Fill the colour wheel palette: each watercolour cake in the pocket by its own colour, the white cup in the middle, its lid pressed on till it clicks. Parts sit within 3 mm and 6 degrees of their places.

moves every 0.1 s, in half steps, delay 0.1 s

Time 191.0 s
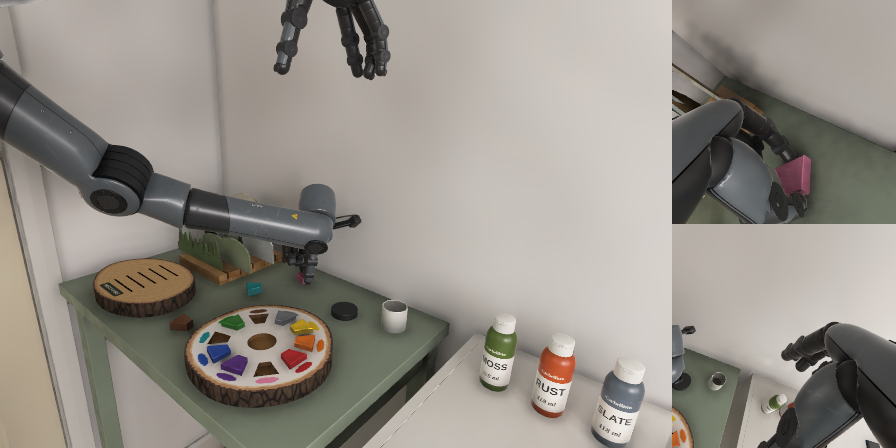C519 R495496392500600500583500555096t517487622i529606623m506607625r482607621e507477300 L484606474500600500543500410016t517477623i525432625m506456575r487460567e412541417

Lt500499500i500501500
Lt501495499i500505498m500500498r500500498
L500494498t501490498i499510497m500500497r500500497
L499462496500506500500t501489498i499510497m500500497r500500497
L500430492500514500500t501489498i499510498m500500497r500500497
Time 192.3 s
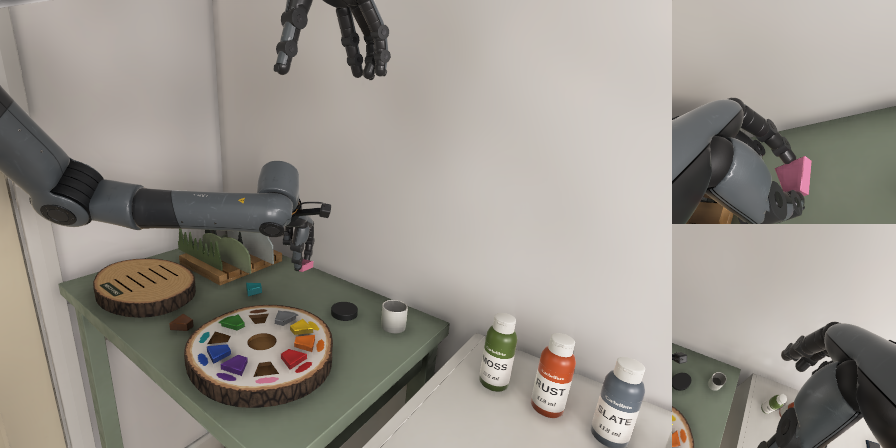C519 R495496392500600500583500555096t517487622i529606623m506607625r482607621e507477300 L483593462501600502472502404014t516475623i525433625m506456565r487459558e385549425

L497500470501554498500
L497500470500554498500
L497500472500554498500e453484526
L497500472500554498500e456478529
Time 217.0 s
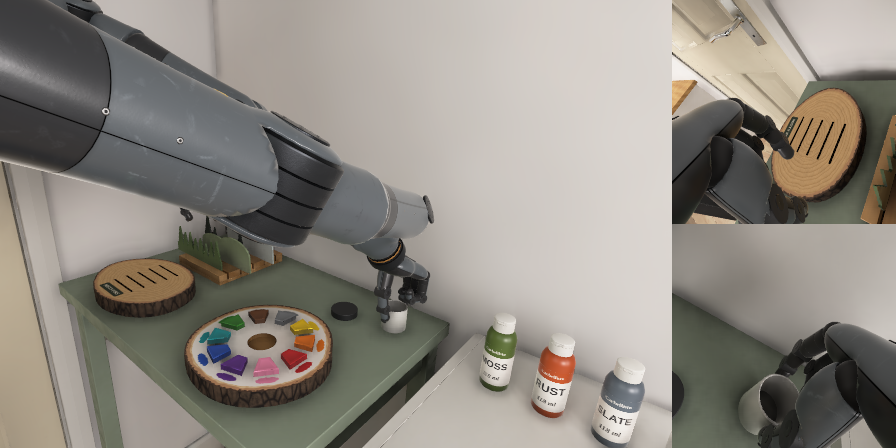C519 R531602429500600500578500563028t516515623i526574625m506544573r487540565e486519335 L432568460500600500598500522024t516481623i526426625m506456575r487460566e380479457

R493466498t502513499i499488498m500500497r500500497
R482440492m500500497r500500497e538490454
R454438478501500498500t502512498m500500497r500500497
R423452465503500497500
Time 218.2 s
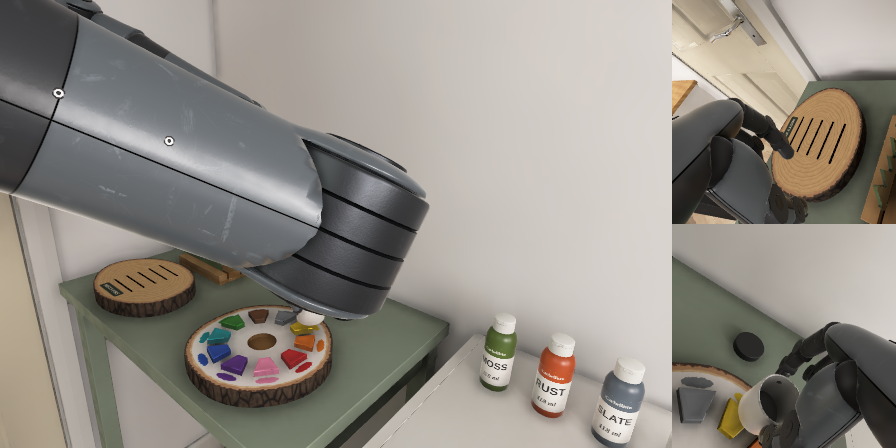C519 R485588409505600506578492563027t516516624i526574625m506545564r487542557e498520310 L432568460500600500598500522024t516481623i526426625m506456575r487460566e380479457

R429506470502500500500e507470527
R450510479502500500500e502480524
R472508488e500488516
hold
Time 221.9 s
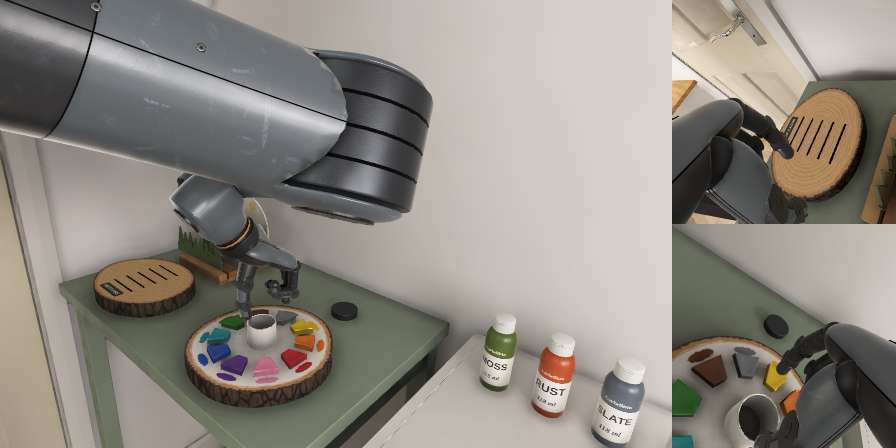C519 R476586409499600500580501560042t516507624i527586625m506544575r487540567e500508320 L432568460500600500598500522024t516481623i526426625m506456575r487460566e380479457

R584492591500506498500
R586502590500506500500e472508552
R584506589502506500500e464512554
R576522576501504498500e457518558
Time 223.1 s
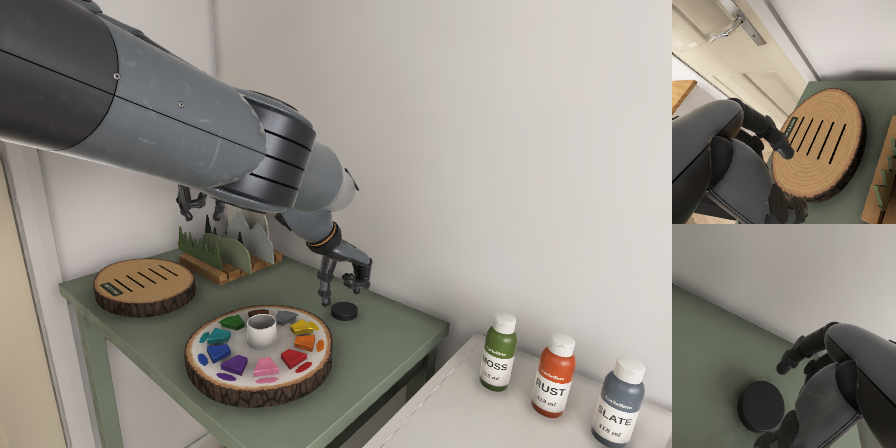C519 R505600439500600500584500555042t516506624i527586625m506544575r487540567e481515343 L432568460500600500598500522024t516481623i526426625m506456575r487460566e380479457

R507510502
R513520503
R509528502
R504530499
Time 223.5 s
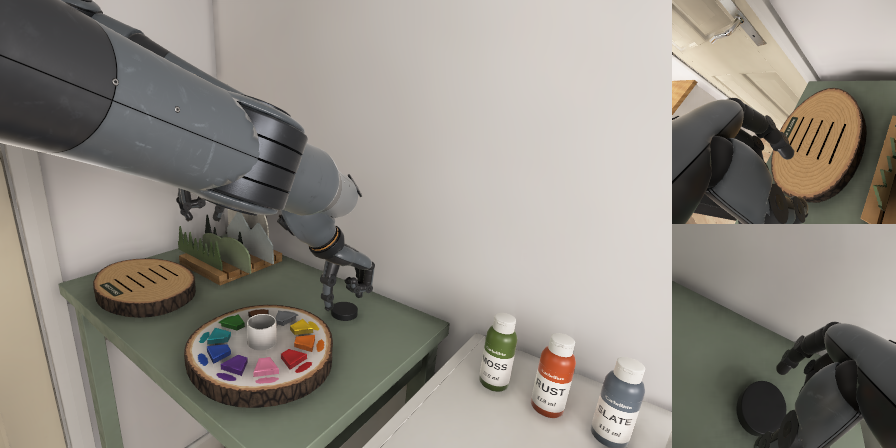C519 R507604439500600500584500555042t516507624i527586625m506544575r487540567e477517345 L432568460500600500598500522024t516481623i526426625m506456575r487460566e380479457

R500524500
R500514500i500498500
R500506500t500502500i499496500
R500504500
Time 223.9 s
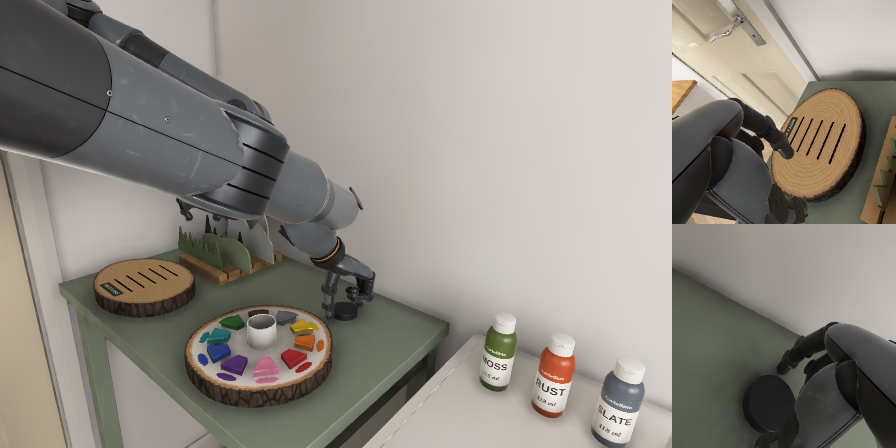C519 R507607439500600500584500555041t516507624i527584625m506544575r487540567e474518347 L432568460500600500598500522024t516481623i526426625m506456575r487460566e380479457

Ri499496500
Rt500502500i499496500
Ri499496500
Rt500502500i499495500
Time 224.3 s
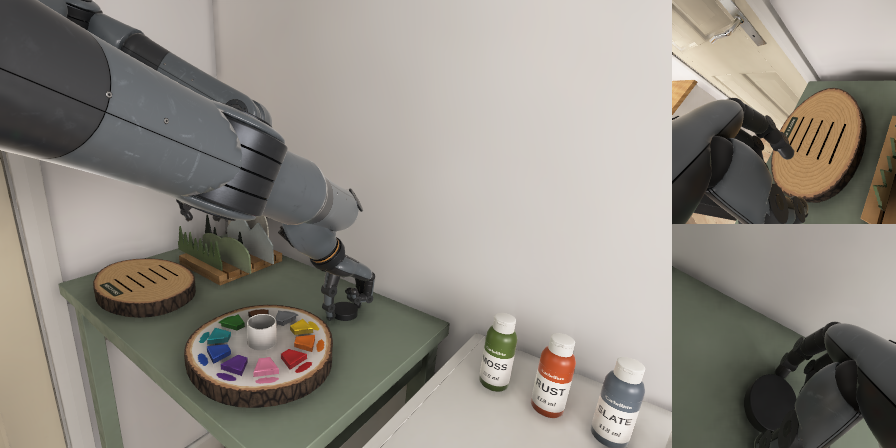C519 R507608439500600500584500555036t517509624i526579625m506544575r487540567e474518347 L432568460500600500598500522024t516481623i526426625m506456575r487460566e380479457

Rt500502500i499495500
Rt500503500i499494500
Ri500496499
Rt501510499i499490498m500500497r500500498
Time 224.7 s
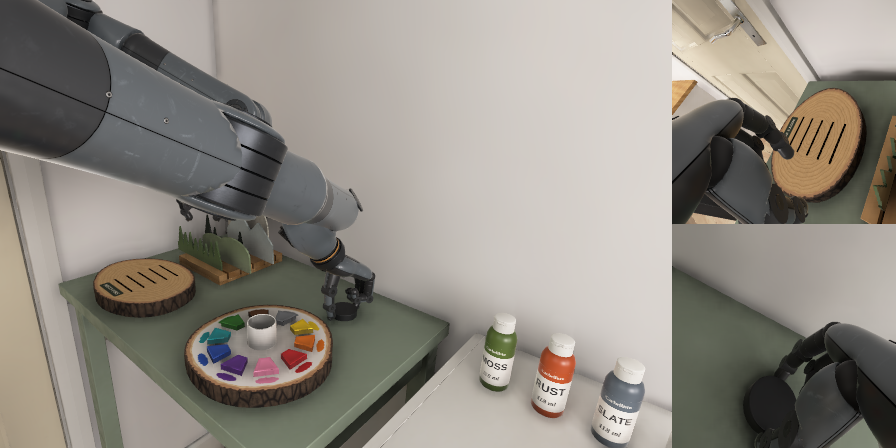C519 R507608439500600500584500555034t516509624i526575625m506544575r487540567e474518347 L432568460500600500598500522024t516481623i526426625m506456575r487460566e380479457

R500492500t502517498i499484496r500500497
R498460499t502519498i499483496m500500497r500500497
R494424493t502520498i499481496m500500497r500500497
R478404479502500500500m500500497r500500497e579446454
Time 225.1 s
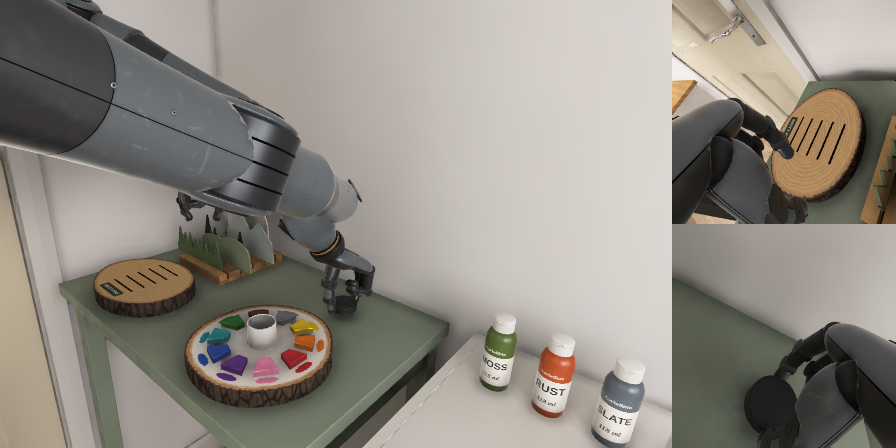C519 R507599439500600500584500555032t516511624i526574625m506544571r487540563e481515343 L432568461500600500598500522024t516481623i526426625m506456575r487460566e380479457

R459404459m500500497r500500497
R437432435500500500500m500500497r500500497
R421462421500500498500
R413484414500500498500m500500497r500501497
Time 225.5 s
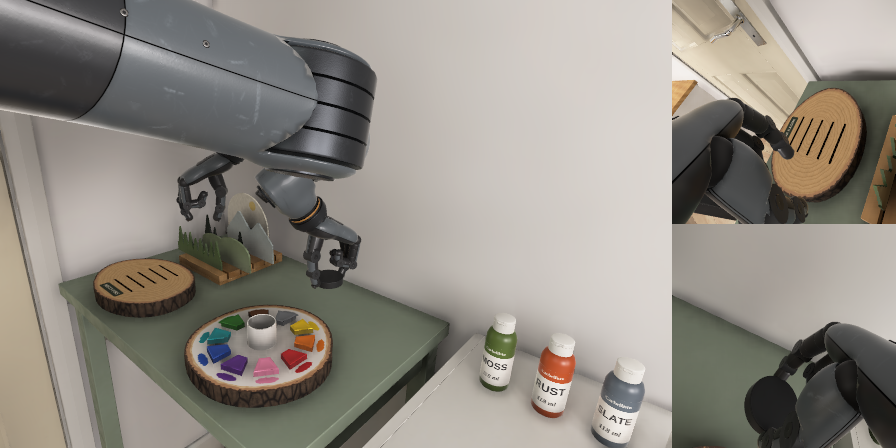C519 R494585426502600502583497555032t515511624i526574625m506544567r487540559e495504331 L432568460500600500598500522024t516481623i526426625m506456575r487460566e380479457

R411496413500500500500
R413504414500500500500
R419508421500500498500t504520497m500501498r500501499e510506475
R438516439500500498500e502516485
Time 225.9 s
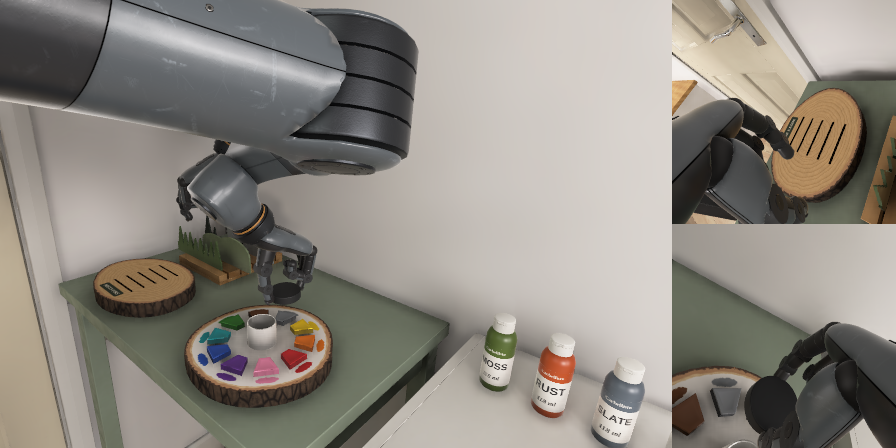C519 R476585408503600504583495555032t515511624i526574625m506544565r487542557e499503323 L432568460500600500598500522024t516481623i526426625m506456575r487460566e380479457

R456522457
R478518477
R492508494
hold
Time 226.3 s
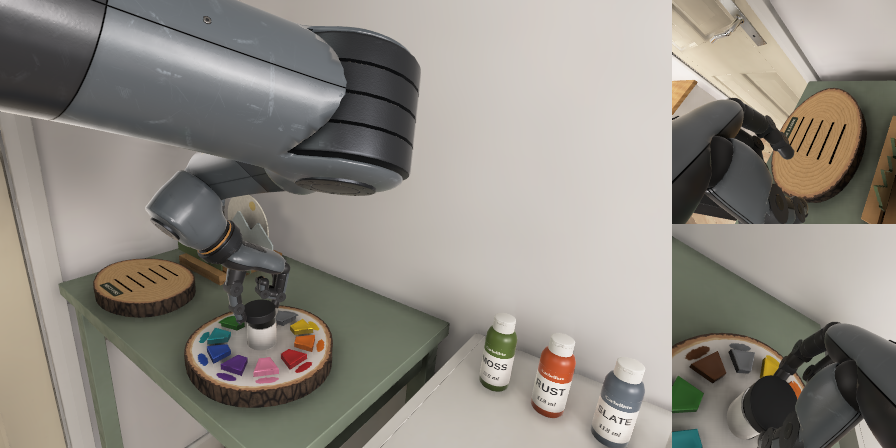C519 R471588403504600503583495555032t516512623i526574625m506545564r487542557e499506322 L432568460500600500598500522024t516481623i526426625m506456575r487460566e380479457

hold
hold
R498506500503500497500
R498514500507500494500
R498514499505500495500
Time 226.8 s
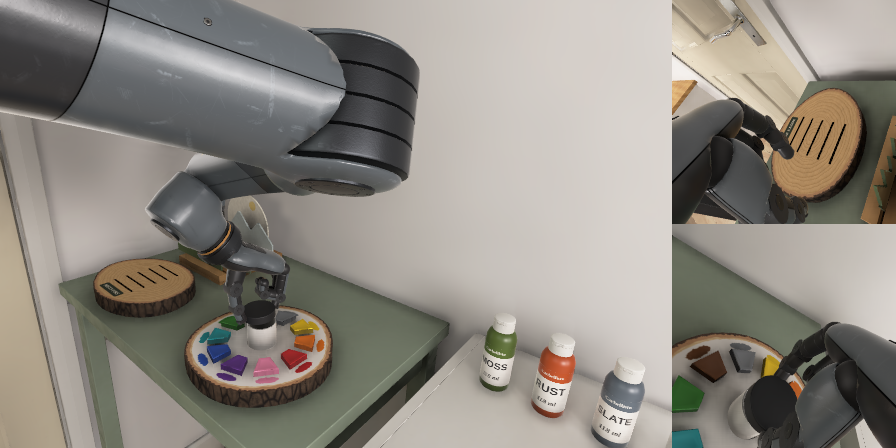C519 R470589403505600505583493555032t516512623i526574625m506545564r487542557e499507323 L432568460500600500598500522024t516481623i526426625m506456575r487460566e380479457

R498510500
R500506502
R502504501
R504502501
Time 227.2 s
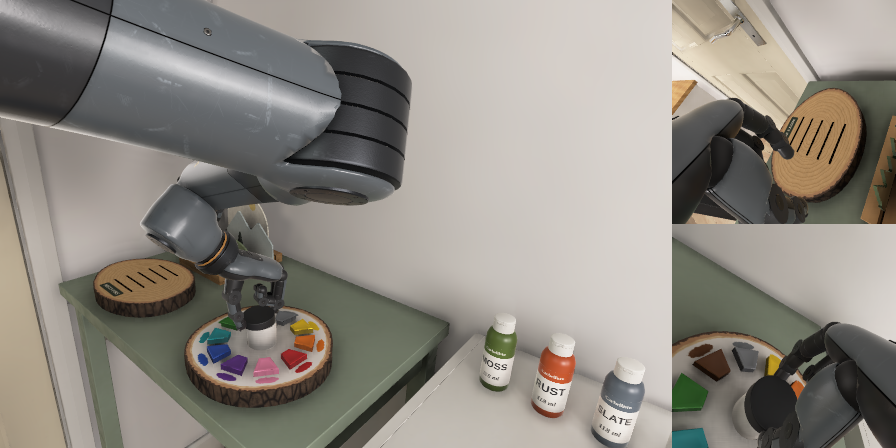C519 R470591403507600506583491555032t516512623i526574625m506545564r487542557e498508323 L432568460500600500598500522024t516481623i526426625m506456575r487460566e380479457

R505502503499500502500t504519498i498480495r500501500
R505504505494500508500
R505506503490500511500
R502506501492500510500
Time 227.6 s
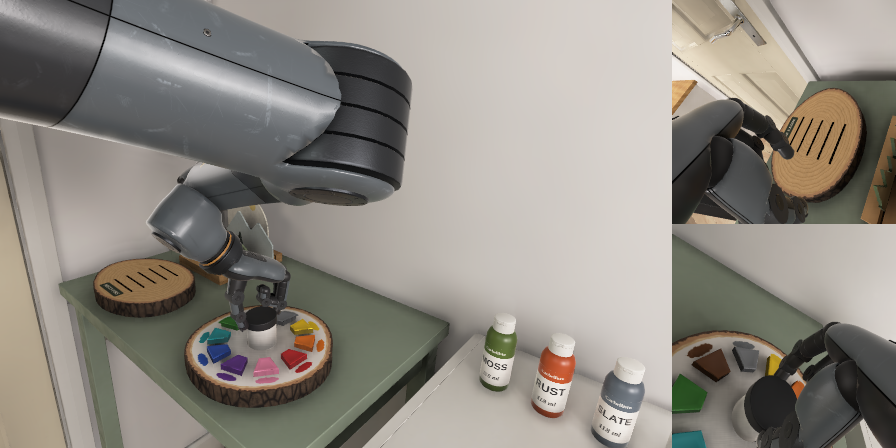C519 R471592404503600503583496555032t516511623i526574625m506545564r486543557e498507323 L432568460500600500598500522024t516481623i526426625m506456575r487460566e380479457

R500506500496500507500
hold
hold
hold
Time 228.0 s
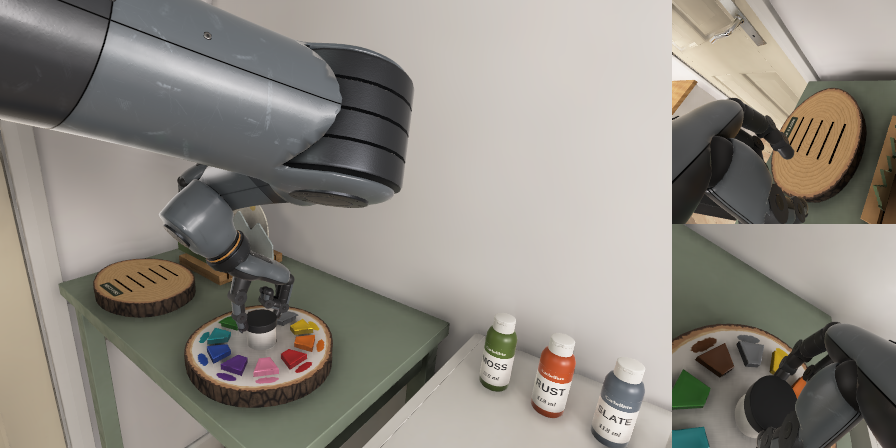C519 R471593404499600500583501555032t516511623i526574625m506545564r486543557e498508323 L432568460500600500598500522024t516481623i526426625m506456575r487460566e380479457

R500504500
R500508500
R500510500
R500512500
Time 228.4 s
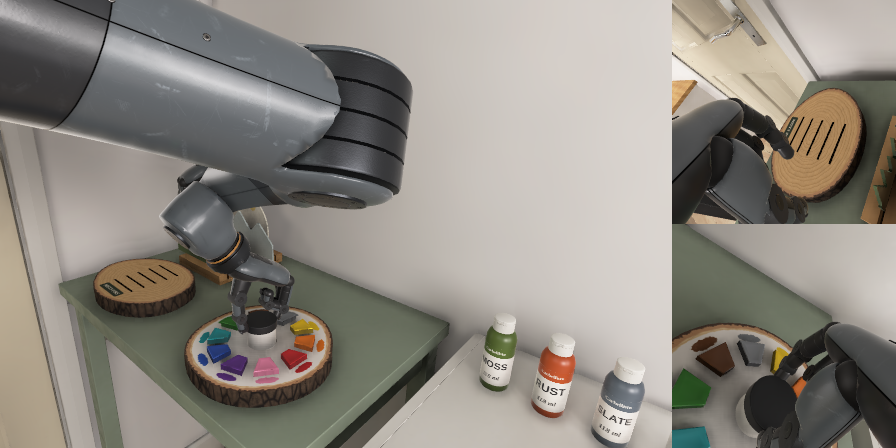C519 R471594404499600500583501555032t516511623i526574625m506545564r486543557e498508323 L432568460500600500598500522024t516481623i526426625m506456575r487460566e380479457

R500516498
R500518498
R498520499498500500500
R498520499
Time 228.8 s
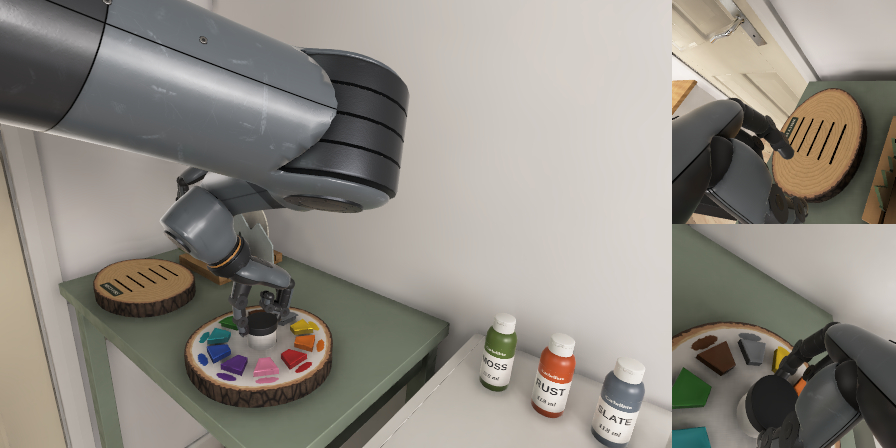C519 R471595404499600501583500555032t516511623i526574625m506545564r486543557e498509323 L432568460500600500598500522024t516481623i526426625m506456575r487460566e380479457

R500518498
hold
hold
R500518498t505520498
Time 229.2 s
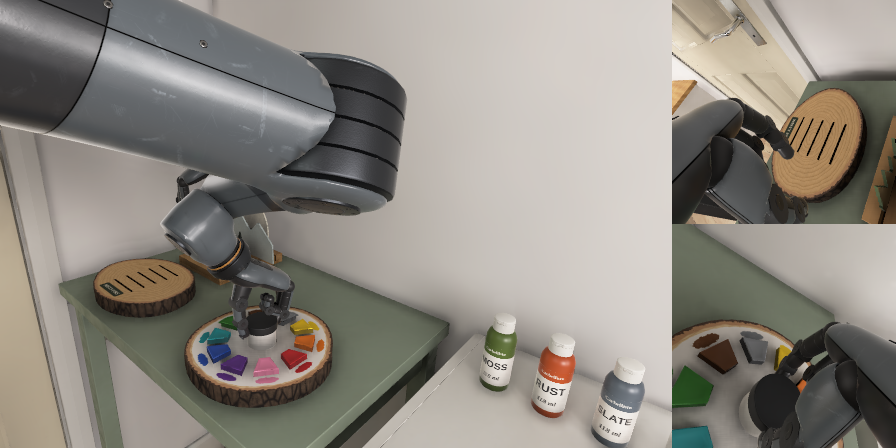C519 R471596404499600501583500555032t515511623i526574625m506545564r486543557e498509323 L432568460500600500598500522024t516481623i526426625m506456575r487460566e380479457

R500522498
hold
Rt503518497i498482495
hold
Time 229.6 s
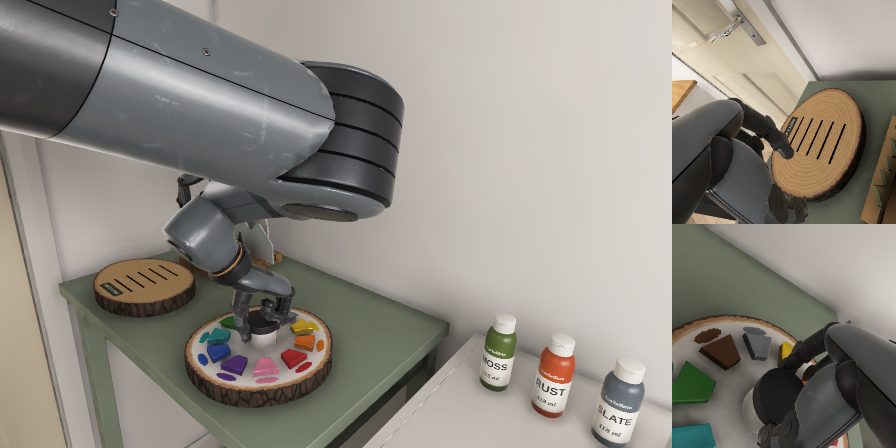C519 R472598404499600500583501555027t517514623i526571624m506545564r486543557e497510323 L432568460500600500598500522024t516481623i526426625m506456575r487460566e380479457

hold
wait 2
R498502499
R496500499t503514498i499486497
Rt501505500i500495499
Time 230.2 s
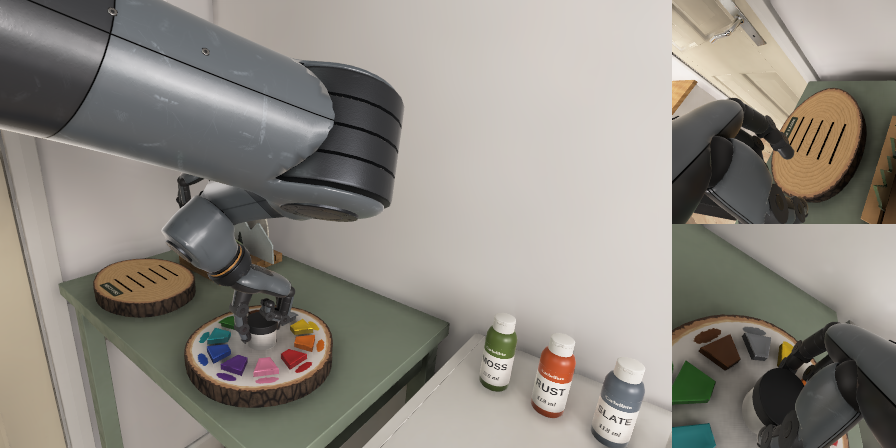C519 R472598404499600500584501555028t517514623i526571624m506545564r486543557e497510323 L432568460500600500598500522024t516481623i526426625m506456575r487460566e380479457

Rt500499500i500500499
R498500499t500498500i500501500
Rt500498500i500501500
Rt500497500i500501500
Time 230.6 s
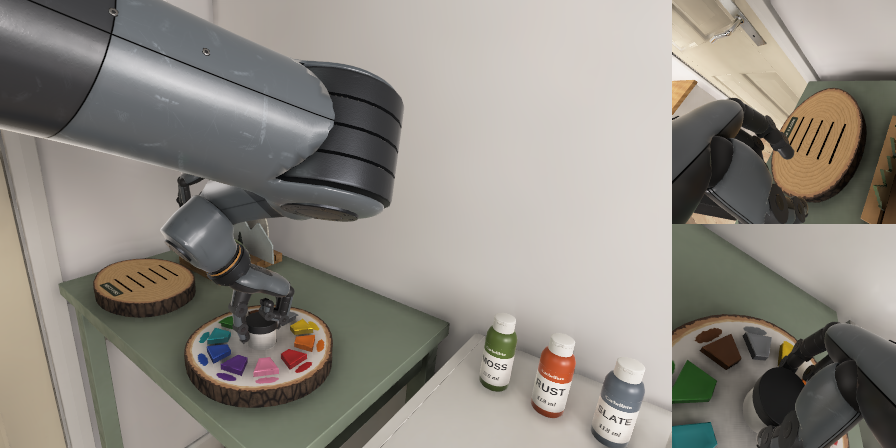C519 R471598404499600500583501555031t517512623i526575624m506545564r486543557e497510324 L432568460500600500598500522024t516481623i526426625m506456575r487460566e380479457

Rt500495500i500506500m500500502r500499501
Rt500490500i501514500m500499505r500499505
Rt500489500i501516500m500498507r500497507
Rt500493500i501510500m500499507r500498507
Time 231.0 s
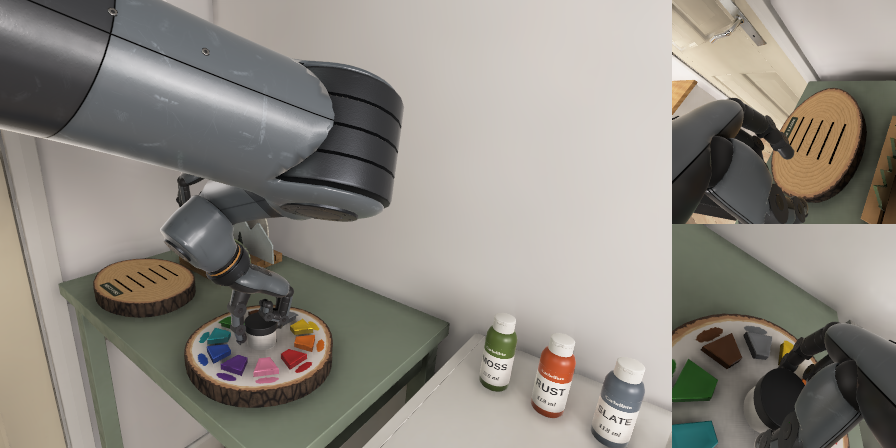C519 R471598404499600500583501555043t517505624i527585625m506544567r487542560e497510324 L432568460500600500598500522024t516481623i526426625m506456575r487460566e380479457

Rt500498500m500500506r500499505
hold
R500498500
R500484498500500498500
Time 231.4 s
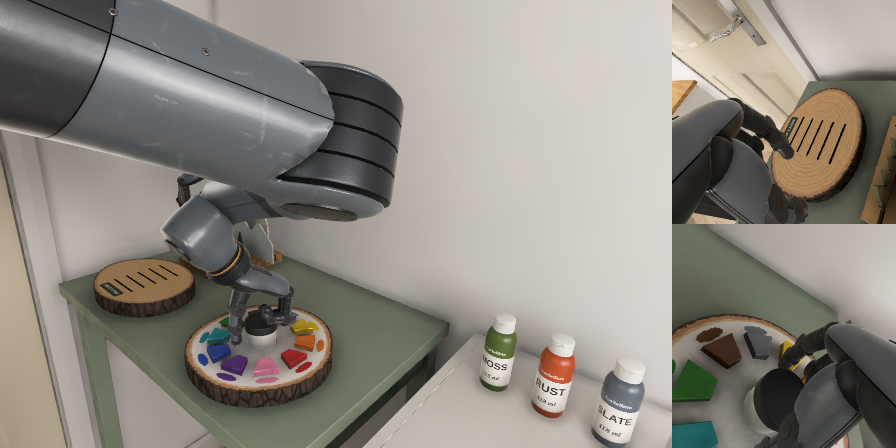C519 R471598404499600500583501555051t517501623i528591625m506543574r487540566e497510324 L432568460500600500598500522024t516481623i526426625m506456575r487460566e380479457

R498468499t500503500i500498500m500500501
R498458500t500505501i499494501
R498458500t500502500i500498500
R500474500
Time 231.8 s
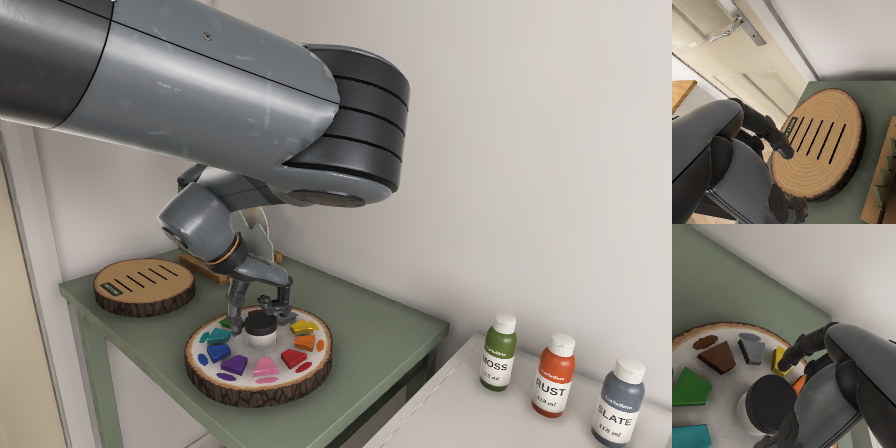C519 R471591404500600500583500555045t517504624i527588625m506543575r487540566e499506323 L432568460500600500598500522024t516481623i526426625m506456575r487460566e380479457

R500490500
Ri500501500
Rt500502500i500496500
Rt500504500i499494500
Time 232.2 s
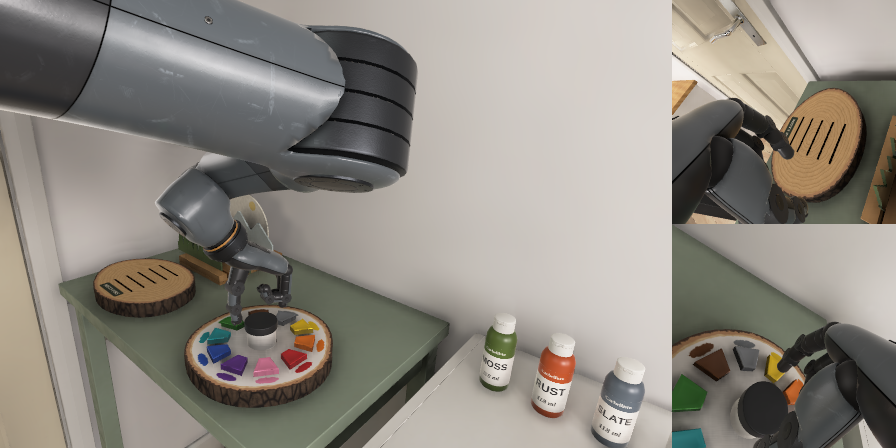C519 R471589404500600500583500555046t517504624i527588625m506544575r487540566e499505323 L432568460500600500598500522024t516481623i526426625m506456575r487460566e380479457

Rt500504500
Rt500504500i499494500
Rt500503500i499495500
Rt500503500i499495500
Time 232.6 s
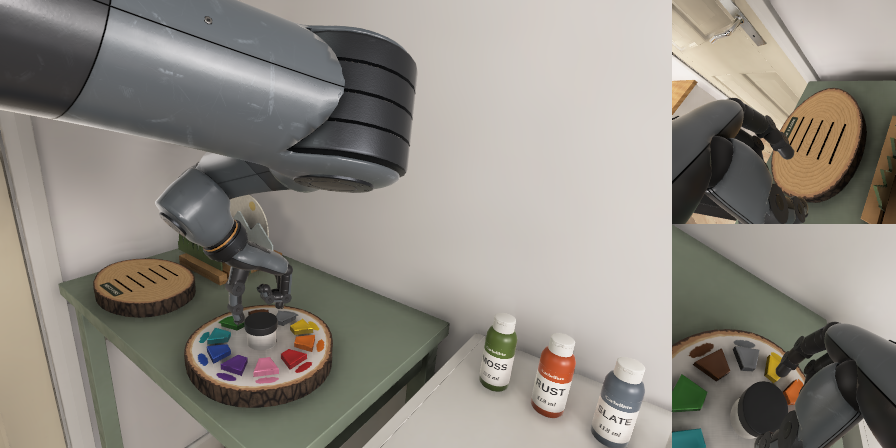C519 R471589404500600500583500555037t517508624i527580625m506544575r487540566e499505323 L432568460500600500598500522024t516481623i526426625m506456575r487460566e380479457

Rt500503500i499495500
Rt500503500i500495500
Rt500503500i500495500
Rt500504500i500495500
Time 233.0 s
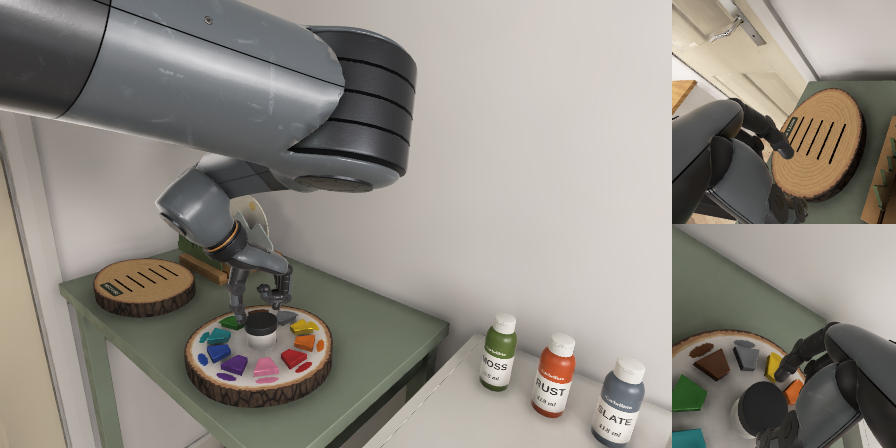C519 R471589404500600500583500555031t517512624i526574625m506544575r487540566e499505323 L432568460500600500598500522024t516481623i526426625m506456575r487460566e380479457

Rt500504500i500495500
Rt500505500i500495500
Rt500505500i500495500
Rt500505500i500495500
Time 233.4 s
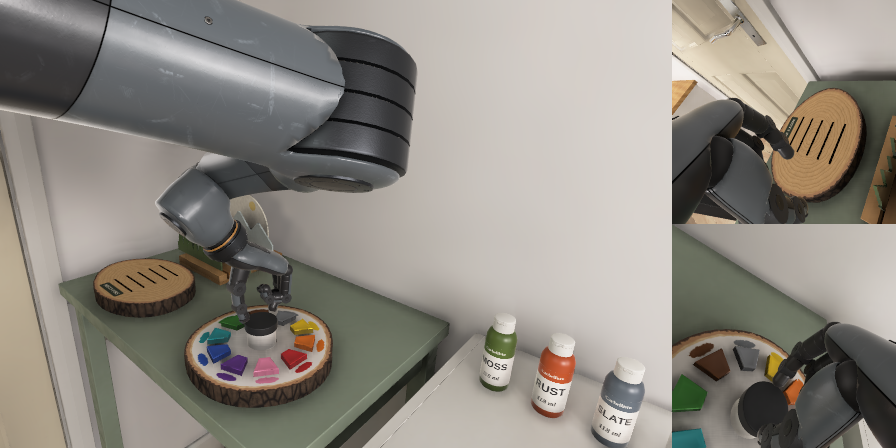C519 R471589404500600500583500555022t517517624i525568625m506544575r487540566e499505323 L432568460500600500598500522024t516481623i526426625m506456575r487460566e380479457

Rt500505500i500495500
Rt500505500i500495500
Rt500505500i500495500
Rt500505500i500495500
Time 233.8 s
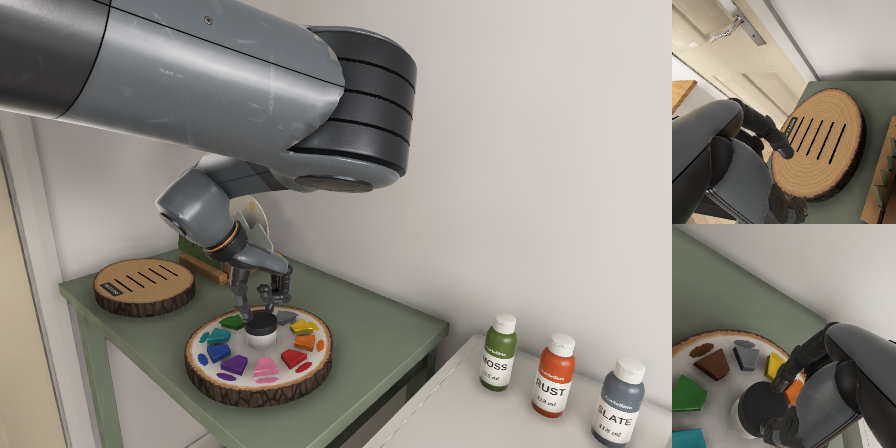C519 R471589404500600500583500555013t517523624i525562625m506544575r487540566e499505323 L432568460500600500598500522024t516481623i526426625m506456575r487460566e380479457

Rt500505500i500495500
Rt500505500i500495500
Rt500505500i500495500
Rt500505500i500494500
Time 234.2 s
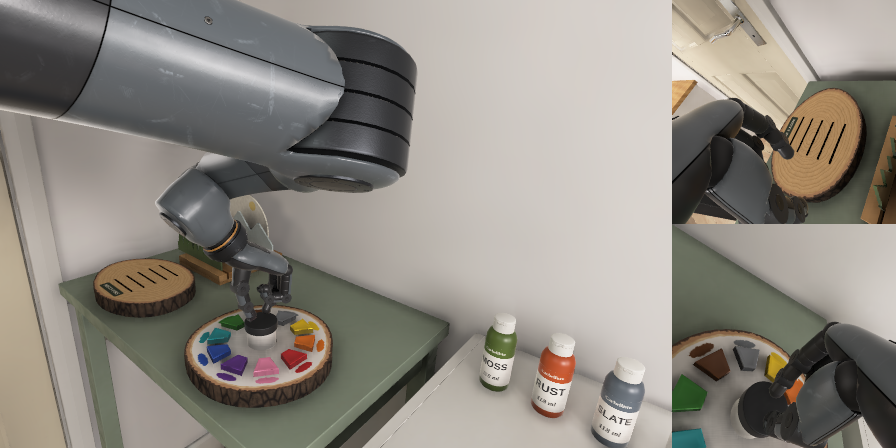C519 R471589404500600500583500555004t517529624i524556625m506544575r487540566e499505323 L432568460500600500598500522024t516481623i526426625m506456575r487460566e380479457

Rt500505500i500495500
Rt500505500
Rt500505500
Rt500505500
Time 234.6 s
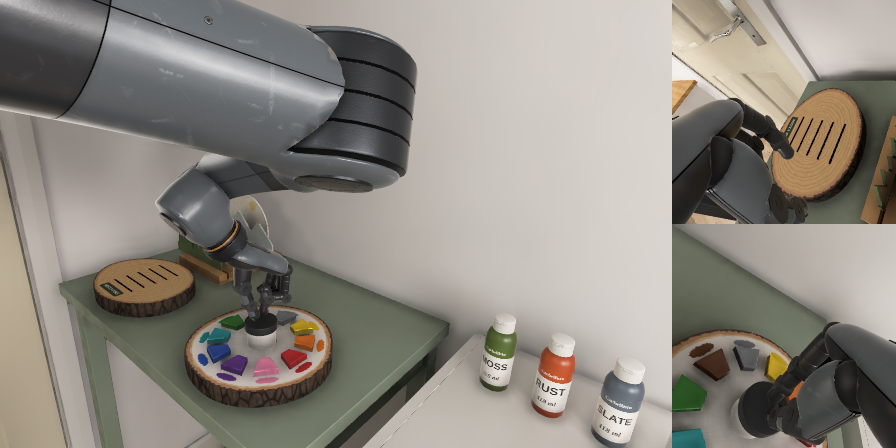C519 R471589404500600500583500555000t517535624i524551625m506544575r487540566e499505323 L432568460500600500598500522024t516481623i526426625m506456575r487460566e380479457

Rt500505500
R500506500t500505500
R500510500t500502499i500497499
R500512500t500507497i499492497m500500498r500500499
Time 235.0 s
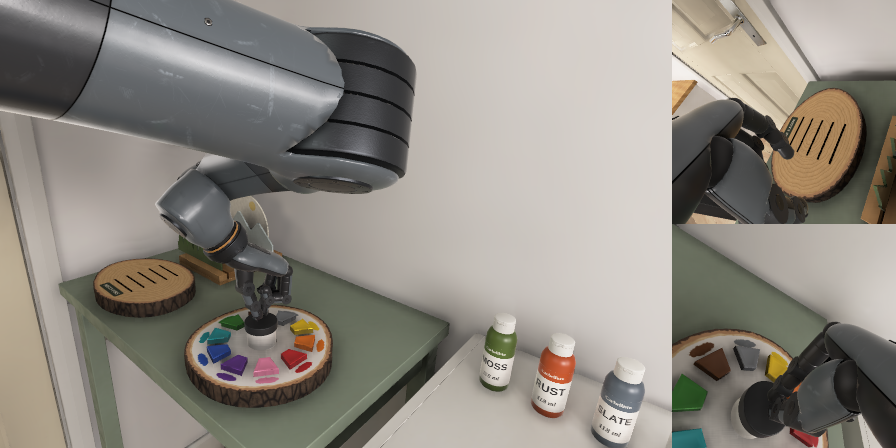C519 R471590404500600500583501555000t517539624i524551625m506544575r487540566e499506323 L432568460500600500598500522024t516481623i526426625m506456575r487460566e380479457

R500510500t501512496i499487495m500500497r500500497
R500510498t502518493i498482491m500500497
R501514498t503518493m500500497r500500497
R503518497i499484492m500500497r500500497
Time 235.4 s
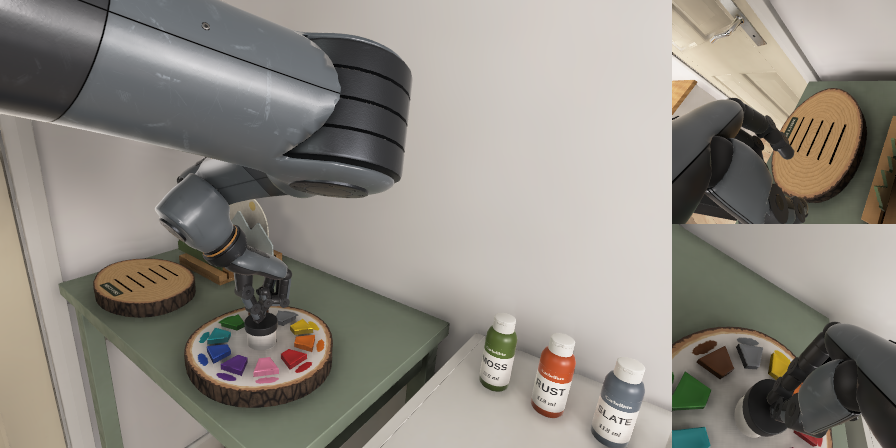C519 R470591404500600500583500555000t515541623i524548624m506544572r487540563e498506324 L432568460500600500598500522024t516481623i526426625m506456575r487460566e380479457

R505520497m500500497r500500497
R506520499m500500497r500500497
Rm500500497r500500497
Rm500500497
